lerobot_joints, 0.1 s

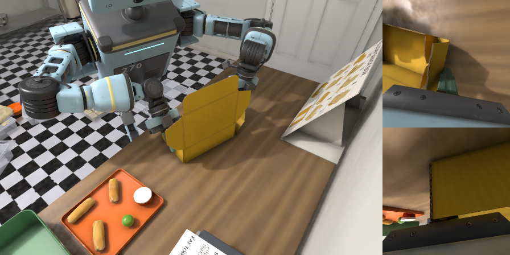R joints 131 29 -105 118 -131 78 -85, 557 -89 27, 63 1 -77, -3 100 -1, 6. L joints 118 46 -76 101 96 -88 58, 533 187 65, 0 -26 -97, -4 96 -26, 0. Torso joints 296. Base. Camera 1070 -312 642, -63 36 -69, 53 85 -4
{"right_j1.pos": 130.7, "right_j2.pos": 29.3, "right_j3.pos": -105.2, "right_j4.pos": 118.0, "right_j5.pos": -130.8, "right_j6.pos": 77.7, "right_j7.pos": -84.7, "right_grip.pos": 6, "left_j1.pos": 118.3, "left_j2.pos": 45.9, "left_j3.pos": -76.2, "left_j4.pos": 101.3, "left_j5.pos": 96.5, "left_j6.pos": -87.7, "left_j7.pos": 57.6, "left_grip.pos": 0, "t1.pos": 296.1, "forward.pos": 0.0, "left.pos": 0.0, "turn_left.pos": 0.0}

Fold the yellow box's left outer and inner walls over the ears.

{"right_j1.pos": 130.5, "right_j2.pos": 29.1, "right_j3.pos": -105.5, "right_j4.pos": 118.1, "right_j5.pos": -131.8, "right_j6.pos": 77.7, "right_j7.pos": -84.3, "right_grip.pos": 6, "left_j1.pos": 116.8, "left_j2.pos": 45.2, "left_j3.pos": -75.0, "left_j4.pos": 101.0, "left_j5.pos": 99.5, "left_j6.pos": -82.1, "left_j7.pos": 57.4, "left_grip.pos": 0, "t1.pos": 295.4, "forward.pos": 0.0, "left.pos": -0.2, "turn_left.pos": 0.0}
